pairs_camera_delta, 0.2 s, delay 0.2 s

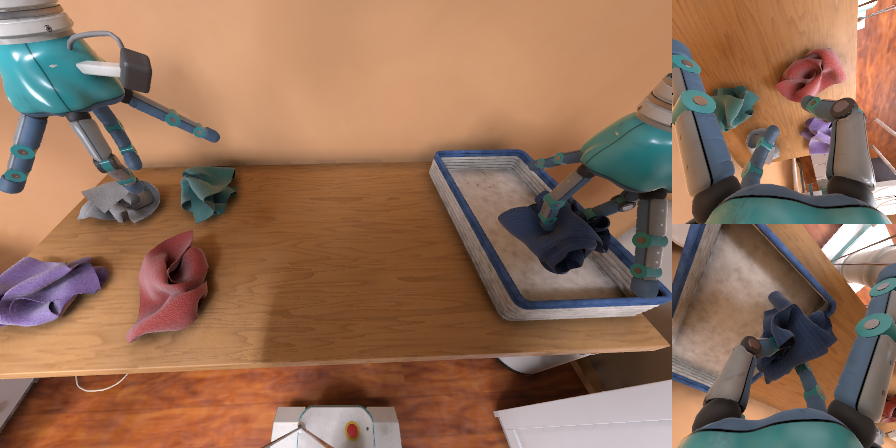R 291 -3 300, -1 66 75, -100 -3 2, 12, tips 0 -7 123, 98 0 107, 0 18 126, -98 0 107. L -243 -67 287, 1 67 74, 51 64 -58, 36, tips 0 33 123, 98 0 107, 0 -17 123, -99 0 106. Base. Head 0 48. Camera 354, 0 -67 -74

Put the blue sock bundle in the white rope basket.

R: position x=+10 y=+16 z=+19 rotation rx=+0.3 ry=-2.1 rz=-2.4 grip=-12 thumb thumb_x=+0 thumb_y=+10 thumb_z=-5 index index_x=+0 index_y=+0 index_z=+0 middle middle_x=+0 middle_y=-19 middle_z=-9 ring ring_x=+0 ring_y=+0 ring_z=+0 | L: position x=+0 y=+0 z=+0 grip=+1 thumb thumb_x=+0 thumb_y=+0 thumb_z=+0 index index_x=+0 index_y=+0 index_z=+0 middle middle_x=+0 middle_y=+0 middle_z=+0 ring ring_x=+0 ring_y=+0 ring_z=+0 | base forward=+0 left=+0 turn_left=+0.0 | head pan=+0.1 tilt=+0.0
